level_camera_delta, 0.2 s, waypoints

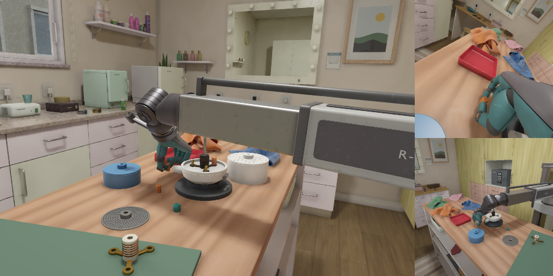R -105 271 773, -15 99 7, 53 2 85, 0, tips 18 35 104, 19 59 105, 7 33 76, -7 30 69, -17 31 62. Base. Camera 284, 1 22 98, 100 -3 0

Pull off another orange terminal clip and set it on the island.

R500507501504500499501t500501498i501496498m500500500r500500499l501500501 B500500500
